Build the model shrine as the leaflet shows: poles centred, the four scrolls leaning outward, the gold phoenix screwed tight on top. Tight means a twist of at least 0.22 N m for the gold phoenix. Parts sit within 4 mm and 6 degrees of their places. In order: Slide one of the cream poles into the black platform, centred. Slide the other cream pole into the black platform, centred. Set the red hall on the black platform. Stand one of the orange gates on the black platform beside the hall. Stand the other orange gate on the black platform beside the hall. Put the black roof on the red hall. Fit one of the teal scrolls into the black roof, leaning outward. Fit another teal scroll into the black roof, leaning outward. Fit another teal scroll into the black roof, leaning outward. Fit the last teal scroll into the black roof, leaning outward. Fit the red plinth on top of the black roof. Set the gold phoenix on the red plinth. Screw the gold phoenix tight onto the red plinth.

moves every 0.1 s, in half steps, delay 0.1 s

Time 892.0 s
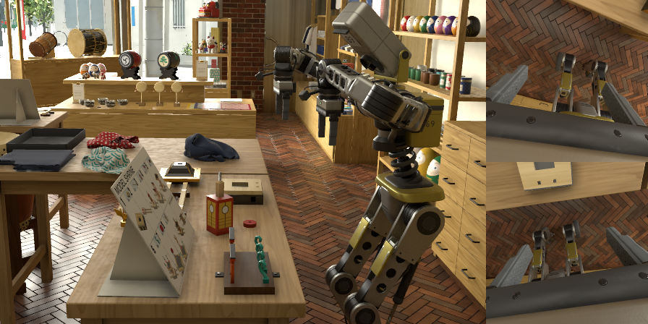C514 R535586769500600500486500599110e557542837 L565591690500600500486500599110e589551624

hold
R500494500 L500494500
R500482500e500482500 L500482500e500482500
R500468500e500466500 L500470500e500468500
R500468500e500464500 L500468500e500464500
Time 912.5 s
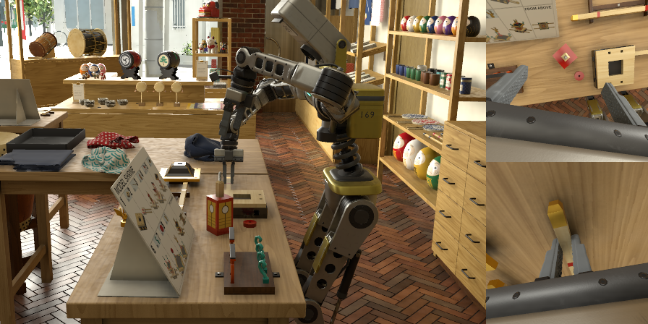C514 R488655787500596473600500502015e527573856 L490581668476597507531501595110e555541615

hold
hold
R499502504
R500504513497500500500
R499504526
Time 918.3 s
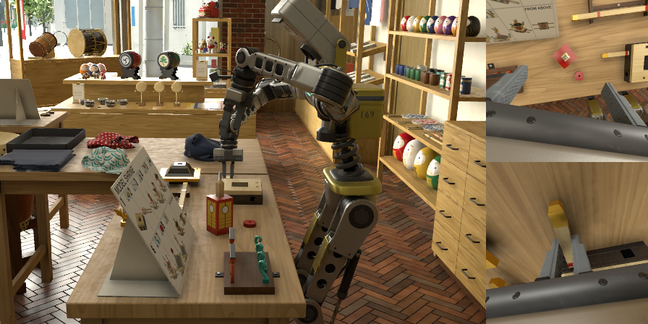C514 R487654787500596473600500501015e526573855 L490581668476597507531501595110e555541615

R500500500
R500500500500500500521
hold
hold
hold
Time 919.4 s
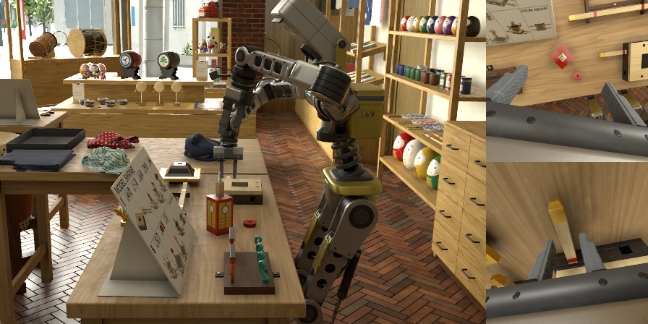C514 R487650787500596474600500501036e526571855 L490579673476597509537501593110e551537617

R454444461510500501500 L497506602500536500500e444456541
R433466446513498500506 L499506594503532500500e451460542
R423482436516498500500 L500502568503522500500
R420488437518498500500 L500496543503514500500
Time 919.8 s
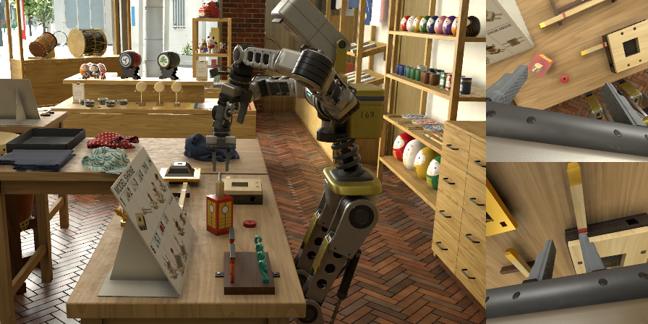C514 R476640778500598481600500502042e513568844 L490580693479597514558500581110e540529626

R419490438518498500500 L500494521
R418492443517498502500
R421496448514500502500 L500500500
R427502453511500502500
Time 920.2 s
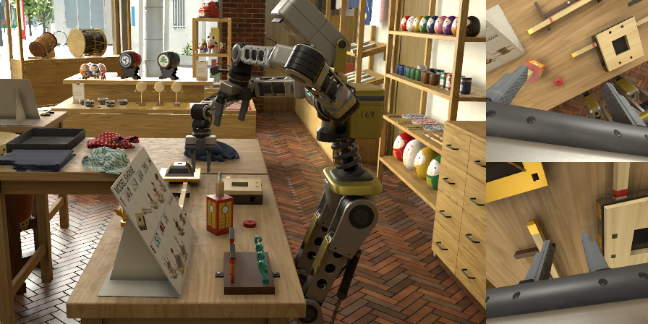C514 R459638765501600494600499503042e500568822 L489579697480597516561500579110e539528627

R448510469509500502500
R472516484506498502500
R487514497
R494506500502500501500
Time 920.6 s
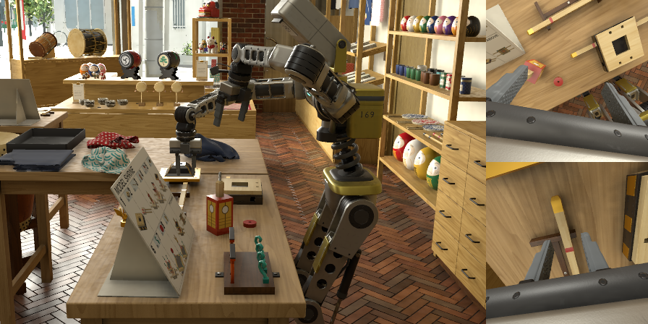C514 R449640759500600500600500503042e497569811 L490579697480597516561500579110e539528627

hold
R500500500
R500502500
R499510502
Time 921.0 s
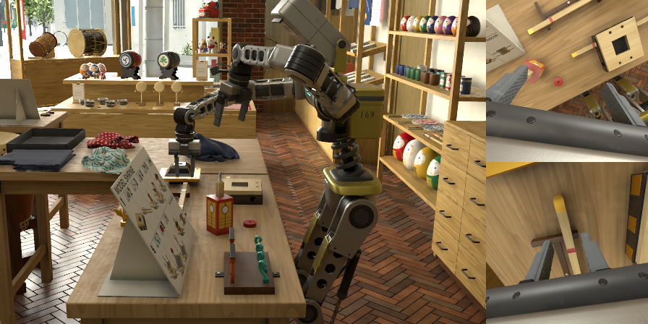C514 R449640759500600500600500503042e497570810 L490579697480597516561500579110e539528627

R499522502
R499536502
R500542500
R500540500
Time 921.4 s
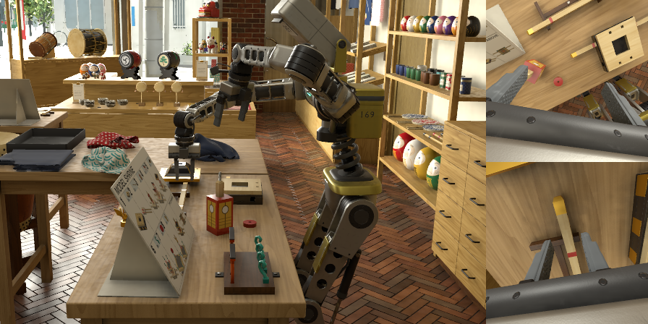C514 R448645759500600500600500503042e497572810 L490579697480597516561500579110e539528627

R500534500
R500524500
R500514500
R500508500
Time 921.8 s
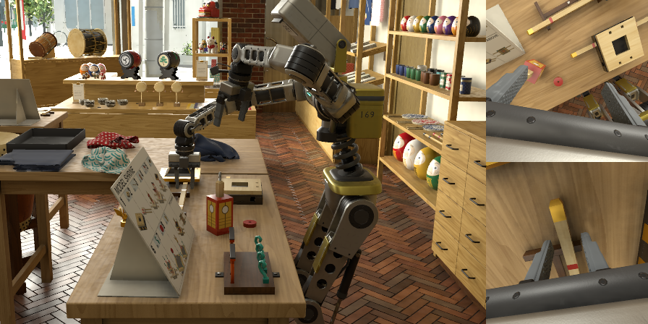C514 R449652759500600500600500503042e497576808 L490579697480597516561500579110e539528627

hold
hold
R500498500498500499460
R500498500498500499460
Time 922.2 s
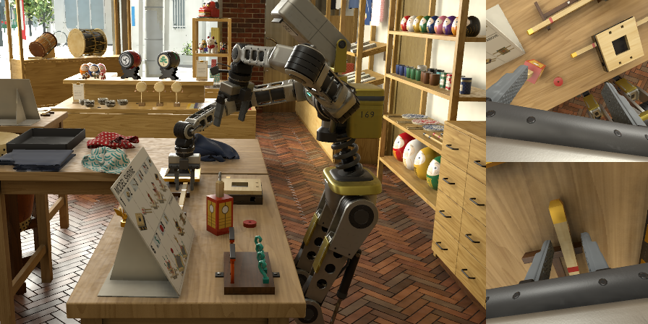C514 R449653759500600500600500503042e497576808 L490579697480597516561500579110e539528627

R500500500500500500460
hold
hold
hold
R500494500 L500498500
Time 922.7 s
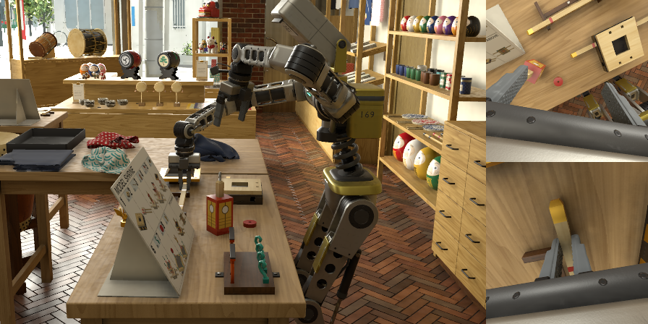C514 R449653759500600500600500503015e497576808 L490579697480597516561500579110e539528627

R503484503 L501496498
R514458515e503468534 L500498500499502502500
R528440529497500500500e506456558 L502502501
R548442549 L502504501
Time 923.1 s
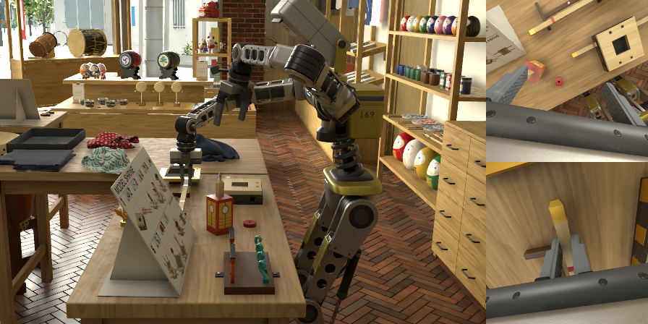C514 R451645762499600500600501504015e498570815 L490579697479597516562500578110e539528627

R567460566496500499500
R577476574
R578486575497502497500
R577492576497502497500
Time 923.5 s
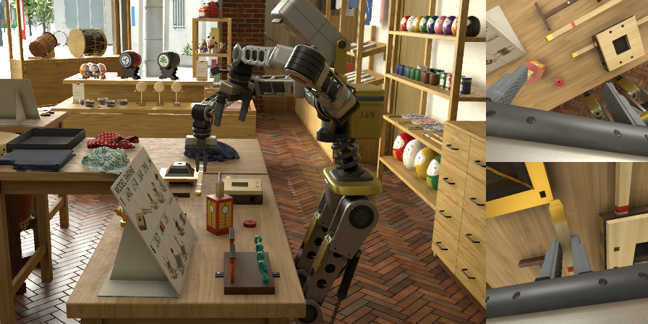C514 R465639775499600497600501504015e504566831 L490579697479597516562500578110e539528627

R576496581
R574498582498500499500
R570498584498500499500
R569500585498502499500
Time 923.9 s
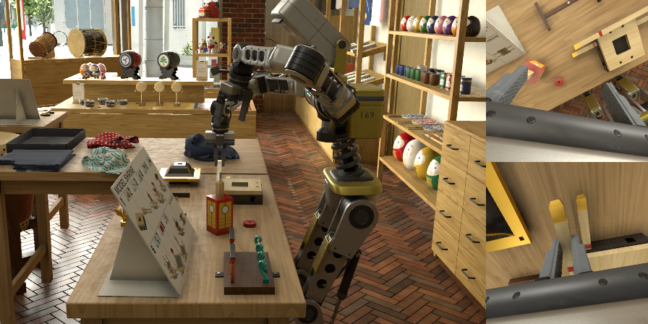C514 R481638792500600496600501503015e518565850 L490579697479597516562500578110e539528627

R565502587498502499500
R564502589
R561502592
R558504592
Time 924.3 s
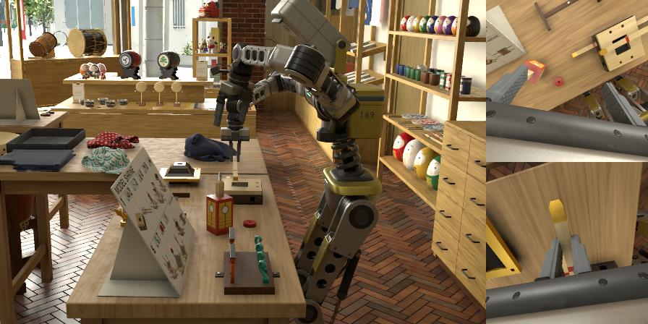C514 R496638813500600495600500502015e545564866 L490579697480597516562500578110e539528627

R554506594
R551506597503502500500
R550508598
R543510600503502500500
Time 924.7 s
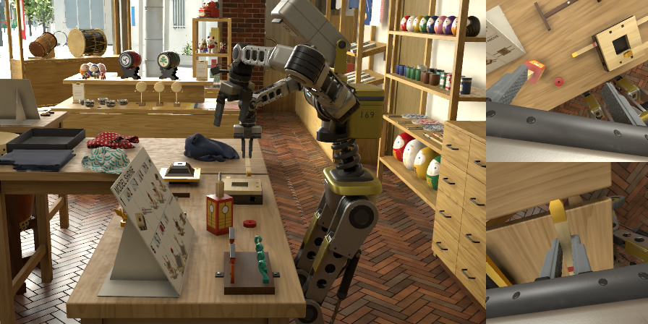C514 R508640834500600496600500502015e568563870 L490579697479597516562500578110e539528627

R535512604503500500500e574500497 Le500498500
R519516603503500500500
R503524598503502500500
R489544572506502500500
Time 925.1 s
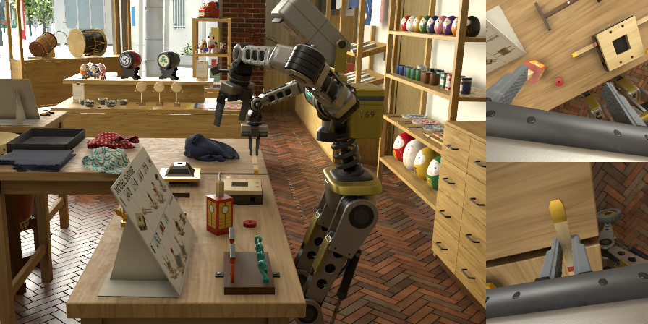C514 R512643856500600498600500501015e579563869 L490579697479597516562500578110e539528627

R479558540
R484552507
R492534488
R499516486
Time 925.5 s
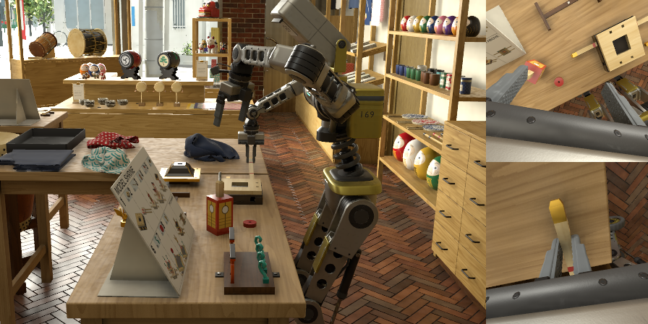C514 R509654860500600500600500500015e571563870 L490579697479597516562500579110e539528627

hold
hold
hold
R498498496
R498498493
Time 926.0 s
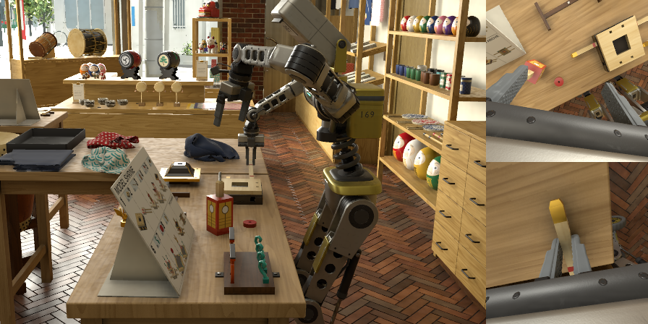C514 R509654859500600500600500500015e571563870 L490579697479597516562500579110e539528627

R497498485
R500498479
R501498474
R500500476
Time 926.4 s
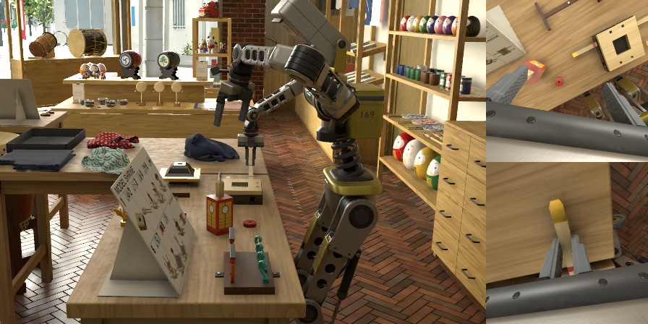C514 R509654855500600500600500500015e570563870 L490579697479597516562500579110e539528627

R500500476
R500500476
R501500480
R500500484
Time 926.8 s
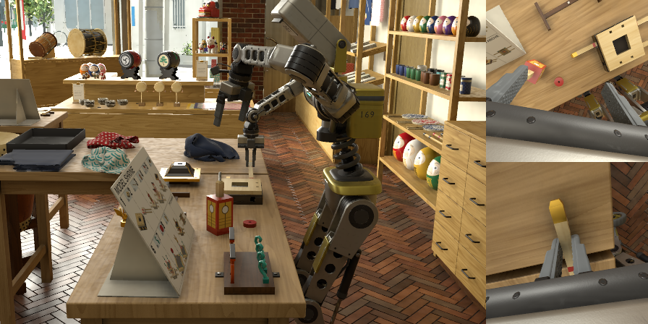C514 R509654850500600500600500501015e569563870 L490579697479597516562500579110e539528627

hold
hold
hold
R501498493
R502498483
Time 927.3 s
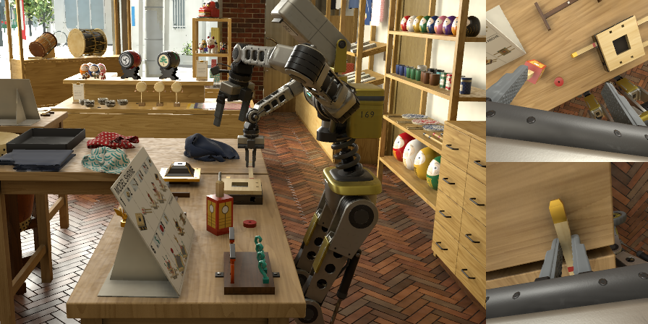C514 R509654849500600500600500500015e568563870 L490579697479597516562500579110e539528627

R500500469
R501500456
R500500445
R500500439
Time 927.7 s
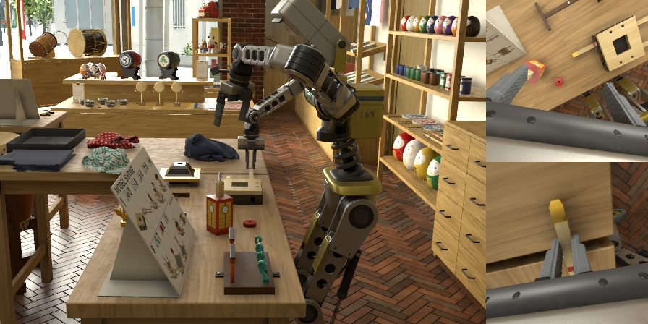C514 R509654841500600500600500500015e565564870 L490579697479597516562500579110e539528627

R499500436498500499500
R501500435
R501500435
R501500435
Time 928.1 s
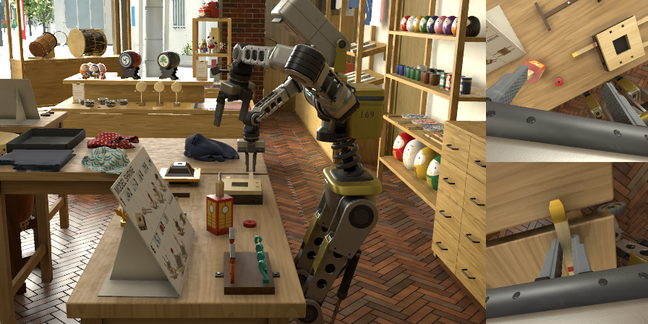C514 R509654827500600500600500500015e557565869 L490579697479597516562500579110e539528627

R499500436e447504489
R501500438
R499498436
R502500436
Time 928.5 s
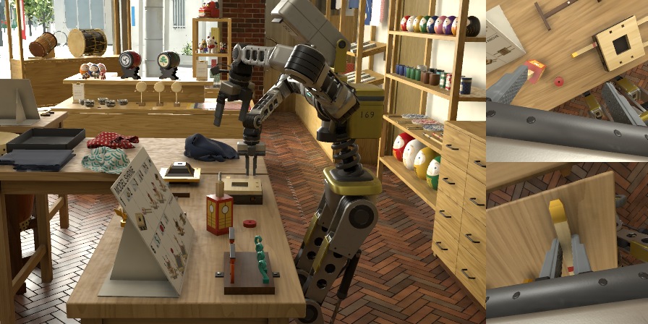C514 R509654814500600500600500500015e545567866 L490579697479597516562500579110e539528627

R502500436
R499498436
R501498435
R501500438
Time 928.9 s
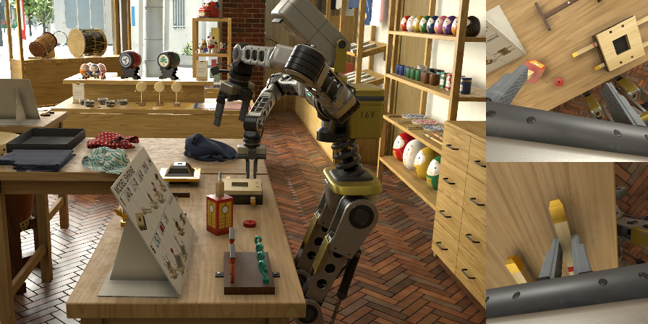C514 R509654802500600500600500500015e536569862 L490579697479597516562500579110e539528627

R502500446
R500500457
R501500472
R500500482
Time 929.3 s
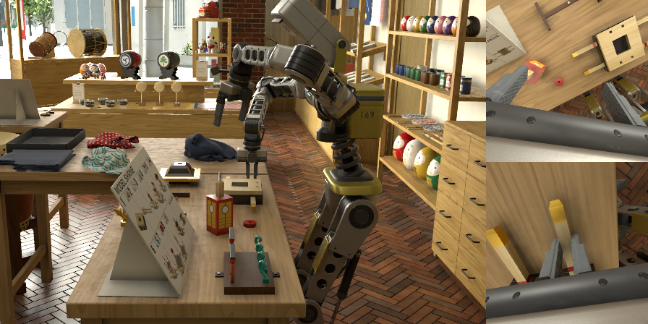C514 R510654789500600500600500500015e525572854 L490579697479597516562500579110e539528627

hold
hold
hold
R500500500500500500521
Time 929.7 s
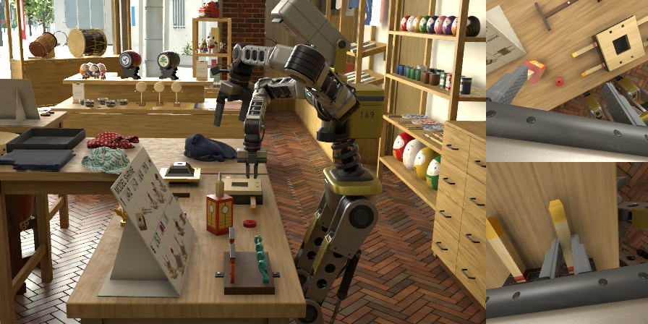C514 R510654788500600499600500500015e524572854 L490579697479597516562500578110e539528627

hold
hold
hold
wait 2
R500486500 L498502490498490499460
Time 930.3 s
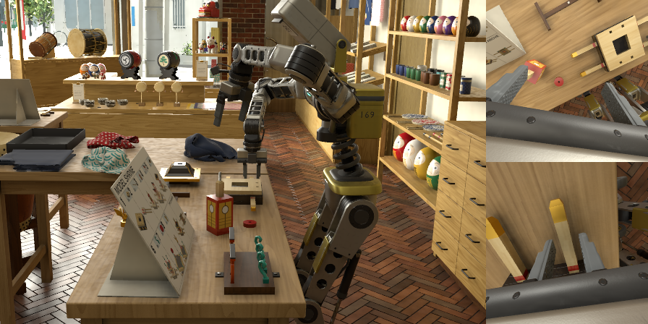C514 R510654788500600500600500500036e524572854 L490579697479597516562500579110e539528627

R499470502500498500500 L497506479498478499460
R491444508503486500500e503464508 L497518461500460497460
R484422515506474500500 L496530449500446497480
R474408525509460502500 L496536446498438496500
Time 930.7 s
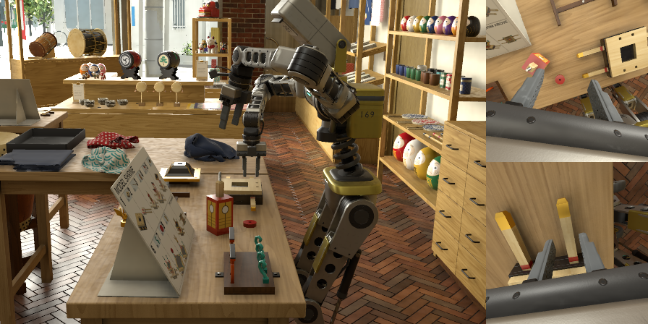C514 R508645789500600501600500507036e525569855 L489582691478597511544500590052e541529625

R467406530509450502500 L497534448498438496500
R463406531510444503500 L498532451498438496500e512504492
R463408531512440505500 L499532452501438496500e511504493
R463410531512438505500 L497536458501438496500e501516493
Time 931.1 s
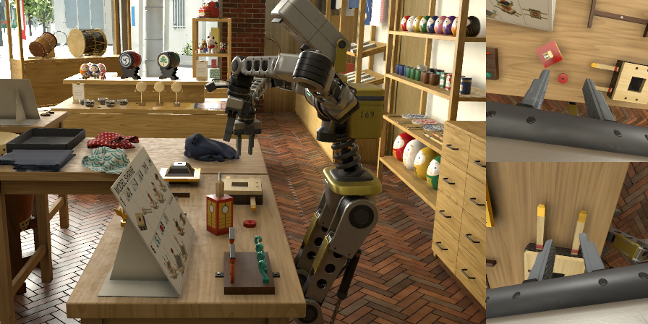C514 R501625795496600507590501543036e528559858 L488589680479598500499500600050e543531623

R464414530510438506500 L496544462501438496500e491528492
R464416527509438508500 L495556472501442496500
R465414525508440509500 L494560479500448497500
R466412524506442508500 L495550488500460497500e479526500
